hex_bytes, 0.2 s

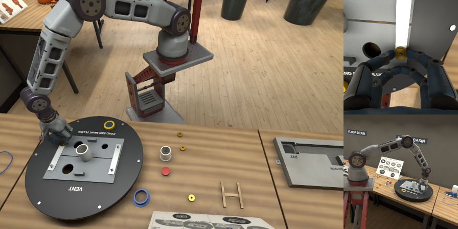R -469 747 495, -1 100 1, -100 -1 -4, 20, tips 19 -18 146, 18 18 146, -18 5 141, -18 -5 141. Base. Camera 836, 2 75 66, 100 -3 0

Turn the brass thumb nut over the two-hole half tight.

8177A58047FC805D68F5D800800800800800800800800800800800800800800800
